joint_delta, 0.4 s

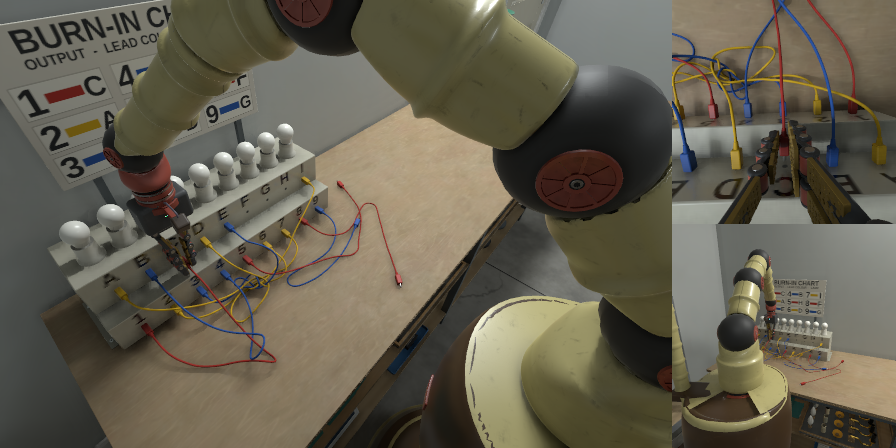R joints 0 47 8 75 1 48 17, 748 -1 123, 0 1 -100, 30 95 1, 12. Torso joints 221. Base. Camera 279 290 688, 28 -66 -70, -91 -41 2

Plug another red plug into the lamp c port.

R501505498493499505497489 B500500500
